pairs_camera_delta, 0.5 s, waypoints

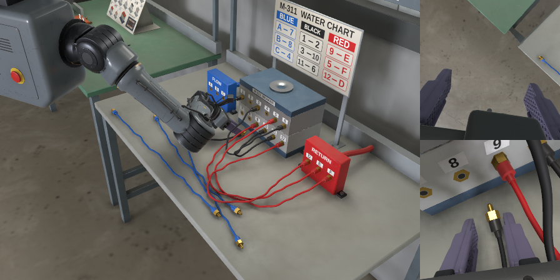R 101 -46 1659, 67 44 59, 30 57 -77, 34. L -651 -682 1699, 1 80 60, 90 26 -36, 94. Base. Camera 1771, -1 -80 -59

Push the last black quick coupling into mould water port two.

R: position x=+4 y=+15 z=+15 rotation rx=+0.0 ry=+3.1 rz=+1.7 grip=+1 | L: position x=+0 y=+0 z=+0 | base forward=+0 left=+0 turn_left=+0.0
